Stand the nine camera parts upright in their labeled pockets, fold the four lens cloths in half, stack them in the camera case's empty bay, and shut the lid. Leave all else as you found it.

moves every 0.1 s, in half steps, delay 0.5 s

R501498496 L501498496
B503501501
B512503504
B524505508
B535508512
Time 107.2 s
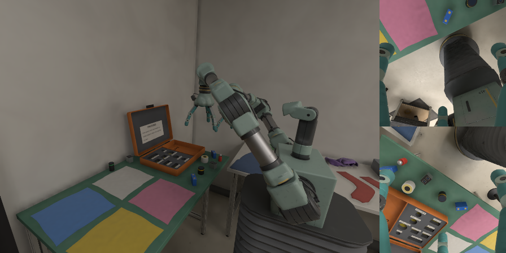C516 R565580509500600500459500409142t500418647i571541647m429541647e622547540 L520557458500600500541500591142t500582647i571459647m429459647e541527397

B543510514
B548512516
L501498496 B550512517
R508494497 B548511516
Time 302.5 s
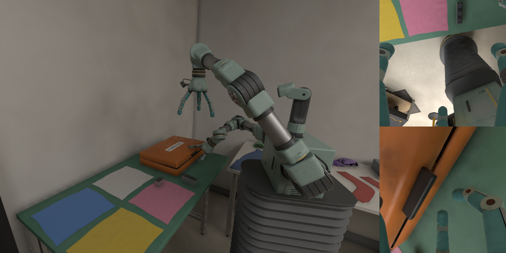C516 R523641536450582528572557461084t500400638i522512647m478512647e598583571 L511539446500600500516500599142t500582647i571459647m429459647e547509392

R481498509
R483498509t500501501
R489498506
R490496505
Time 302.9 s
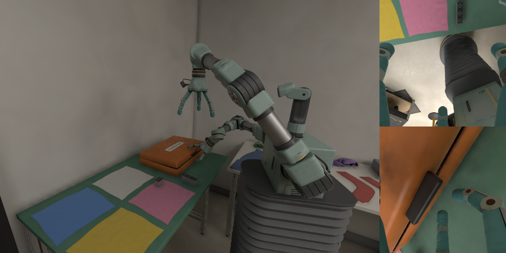C516 R520641537450582528572557461083t500402639i521512647m478512647e597583571 L511539446500600500516500599142t500582647i571459647m429459647e547509392

R494494500t500501501
R499490499t500501500
R500486497
R501484499
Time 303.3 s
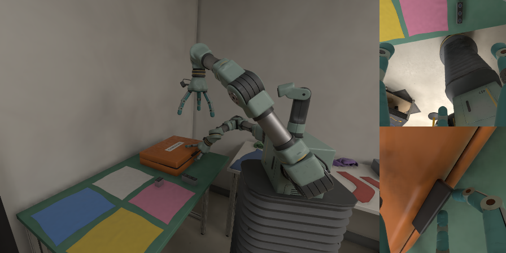C516 R516642539450582528572557461084t500400638i521512647m478512647e596583571 L511539446500600500516500599142t500582647i571459647m429459647e547509392

R501480499t500499499
R501476499499500499500t500498499
R501472499
R501468499
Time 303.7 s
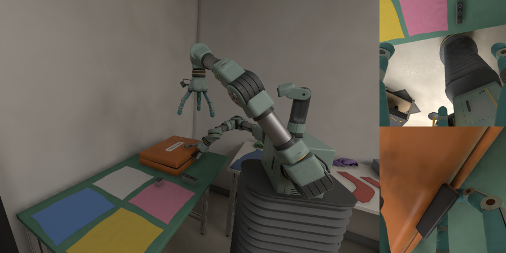C516 R515641540450582528572557461083t500402639i521512647m478512647e595583570 L511539446500600500516500599142t500582647i571459647m429459647e547509392

R501464499
R499458499499500499500m501499499
R497450500i500498499m501498498
R497444500m501497497
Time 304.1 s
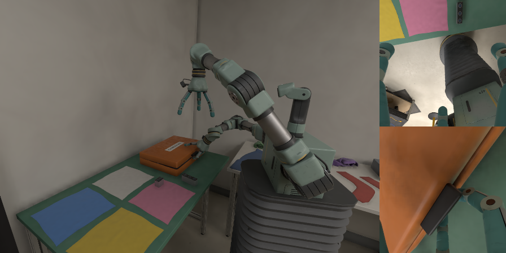C516 R515639540450582528572557461083t500401638i521512647m478512647e596582571 L511539446500600500516500599142t500582647i571459647m429459647e547509392

R494436500500500497500i500496498m501496498
R493436502m501495499
R494452500i500496499m501496501
R499472499
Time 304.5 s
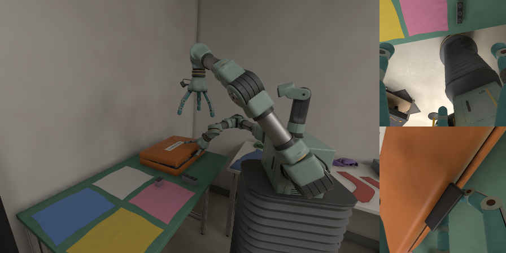C516 R515634540451583527572556460085t500400637i521514647m478514647e596580571 L511539446500600500516500599142t500582647i571459647m429459647e547509392

hold
hold
R501494499
hold
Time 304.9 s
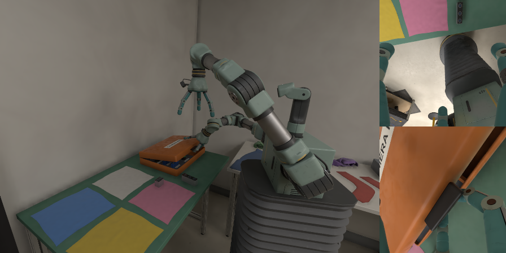C516 R514625541452583527573555460083t500400637i521511646m479512645e595577570 L511539446500600500516500599142t500582647i571459647m429459647e547509392

R501492499
R499488499499500499500
R497480500
R496472502
R493462502
R492454503499500499500e493476496
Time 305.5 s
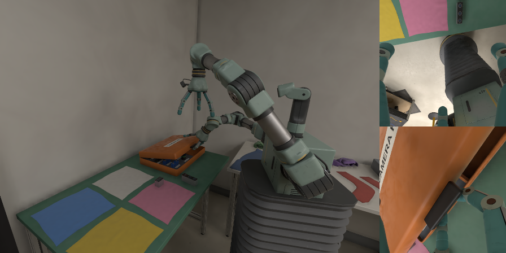C516 R513622541452584527573555460082t500400637i522510646m479511647e595575570 L511539446500600500516500599142t500582647i571459647m429459647e547509392

R487444505
R485438508498500496500
R481432509
R476426511498500496500
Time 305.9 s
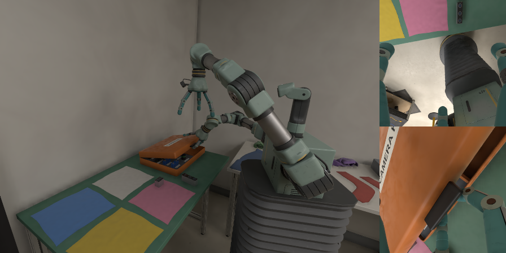C516 R513620541452584526574554459082t500400637i522510646m479511647e595575570 L511539446500600500516500599142t500582647i571459647m429459647e547509392

R472424512
R471424514498500496500
R467424515
R465426517500500497500
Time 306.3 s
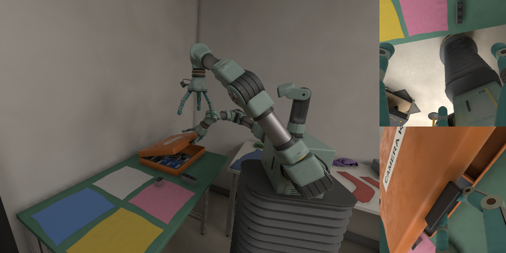C516 R511613542453584525574553459082t500400638i522510646m479511647e593570570 L511539446500600500516500599142t500582647i571459647m429459647e548509393

R464428518500500497500
R462432520
R460434520497500497500
R460438520
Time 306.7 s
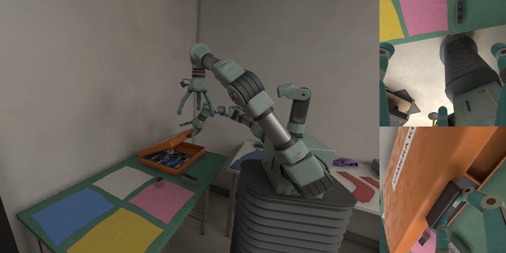C516 R506600545455586524575551458082t500400638i522510646m479510647e590565568 L511539446500600500516500599142t500582647i571459647m429459647e548509392

R460444520500500497500
R462450520500500497500
R464454518
R465458517499500499500
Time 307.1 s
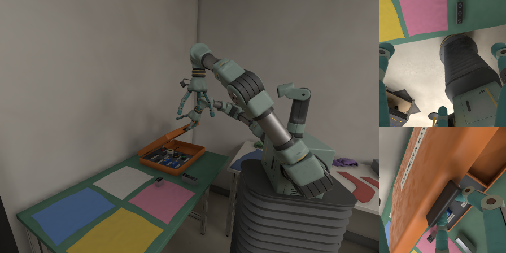C516 R500590548457587524576549458082t500400638i522510646m479510647e585559564 L511539446500600500516500599142t500582647i571459647m429459647e548509392

R467462515i499504501m499504500
R472466512i499506502m498506500
R478474509501500499500i499506502m498506499
R483480506i498502501m498502499
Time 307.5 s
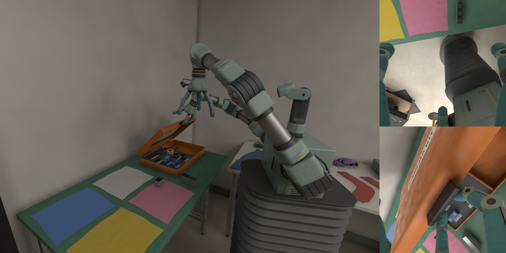C516 R492580552459588523577547458082t500400638i522510646m479510647e579553560 L511539446500600500516500599142t500582647i571459647m429459647e548509392

R487486505i498496500m499496499
Ri498490498m500490499
hold
hold
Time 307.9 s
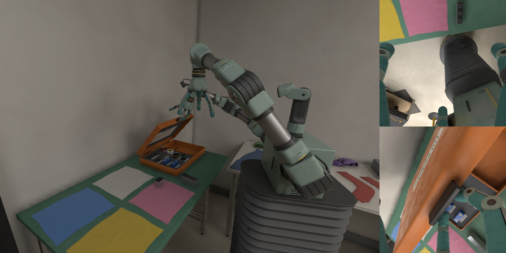C516 R486574556460589522578546457085t500400638i522515647m479515647e574549555 L511539446500600500516500599142t500582647i571459647m429459647e548509392

hold
R503496497
hold
R506494497 B502500500
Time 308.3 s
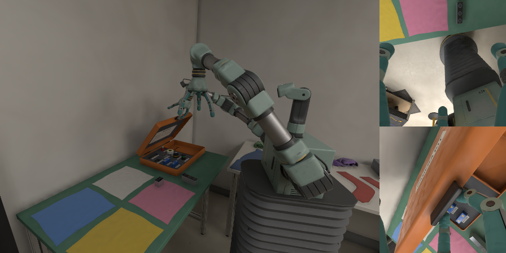C516 R484572557460589522578545457086t500400638i521515648m477515646e571547552 L511539446500600500516500599142t500582647i571459647m429459647e548509392

R510494495 B503500500
R513496495 B505500500
R517498494 B507500500
R521496495 B509500500
R522496494 B510499500
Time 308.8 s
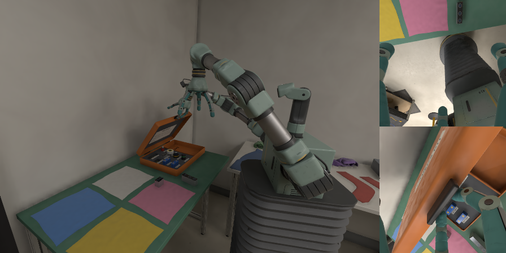C516 R483572557460589522578546457082t500400638i521510647m478510646e571547552 L511539446500600500516500599142t500582647i571459647m429459647e548509392

R528496493 B511499500
R532498492 B512499500
R535498492 B513500500
R535498492i502504500m501504501 B514500501
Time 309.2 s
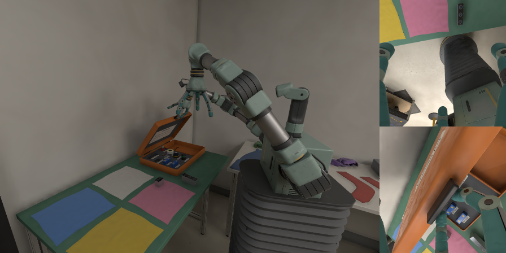C516 R483572557460589522578546457082t500400638i520510647m478510646e571547554 L509539446500600500516500599142t500582647i571459647m429459647e546509393

R538496492i504507500m502507502 B515500501
R539496490i504507500m502506502 B516499500
R544498491499500499500m501501500 B517499500
R544500491i501499500m500497499 B517500500
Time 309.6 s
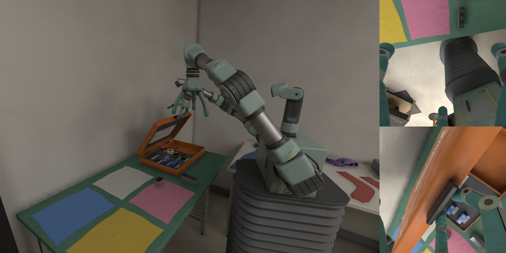C516 R483572557460589522578546457082t500400638i520509647m478509646e570548557 L504539447500600500516500599142t500582647i571459647m429459647e541509394

R545498490i499496500m499495499 B517500500
R545496487i498496500m499493498 B517499500
R545494487m499492498 B518499500
R544496491i496496500m499492498 B517500500
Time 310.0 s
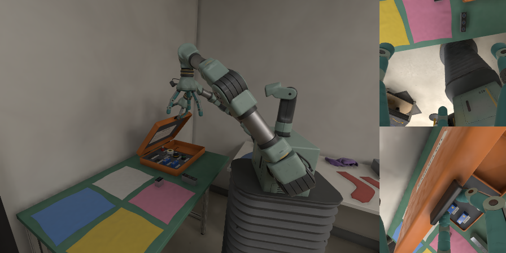C516 R483571557460589523578546458087t500400638i523516647m479516648e568548561 L498539448500600500516500599142t500582647i571459647m429459647e535509395

R541496492i498499500m500494499 B517500500
R542496490i499500500m501497500 B516499501
R541496489i501501500m502501501 B515499501
R538496492m502505502 B514500500
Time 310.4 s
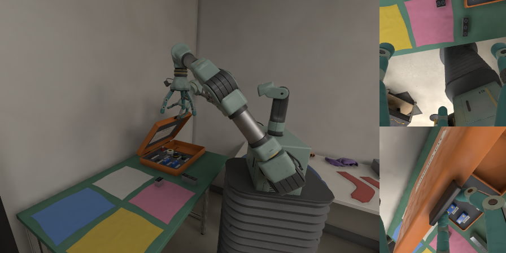C516 R483572557460589522578545457085t500400638i523514647m478512646e566549565 L491539450500600500516500599142t500582647i571459647m429459647e528509396

R535496492m502508502 B513500500
R532496492m501508501 B512500500
R529498492m500502500 B511499500
R527496495m499497499 B509500500
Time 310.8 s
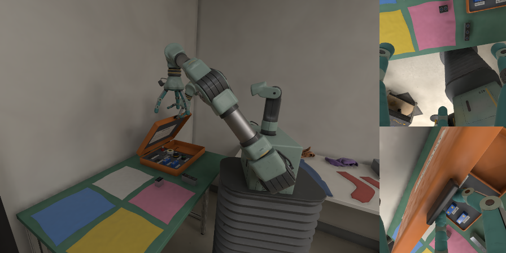C516 R483572557460589522578545457082t500400638i520512647m478509646e564550569 L484539451500600500516500599142t500582647i571459647m429459647e521509397

R522496494i500498499m498496499 B508500500
R518496495m499497499 B506500500
R515496492i500497499 B505499500
R511498497i500497500
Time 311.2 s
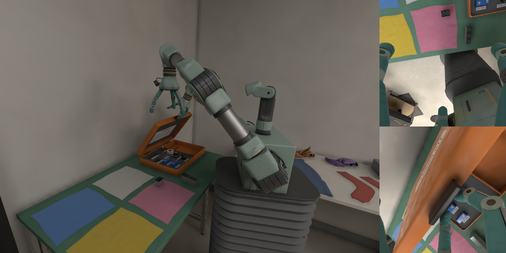C516 R483572557460589522578545457085t500400638i521513647m480517648e563550572 L479539452500600500516500599142t500582647i571459647m429459647e516509398

hold
hold
Ri500499501
R501496496i500500501
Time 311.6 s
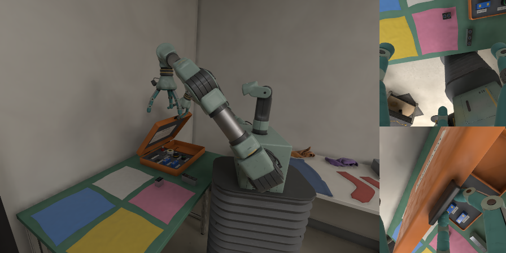C516 R483572557460589522578545457084t500400638i522512646m479513647e562551573 L476539452500600500516500599142t500582647i571459647m429459647e513509399

Ri500502500
Ri499502500
Ri499502499
hold
